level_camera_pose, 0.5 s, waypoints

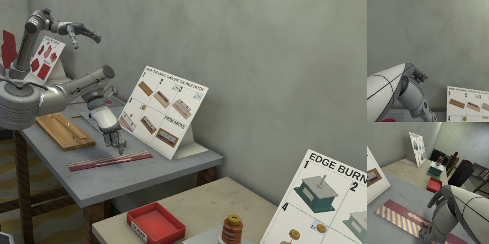R -190 500 1079, 18 97 13, 53 1 -85, 36, tips 13 15 131, 17 87 133, 7 47 79, -11 43 71. L -419 212 1567, 72 56 -42, -63 26 -73, 104, tips 9 10 133, 25 -112 135, 7 -113 135, -11 -113 131. Camera 558, 3 34 94, 100 -9 0
R452625520518597513553501415036t500500500i500500500m500500500r500500500 L395553642572556458437526427104t500500500i500500500m500500500r500500500

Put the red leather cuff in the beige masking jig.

R454631522515598509551500414032t500497499i500504499m500500501r500500501 L395553642572555458437526427104
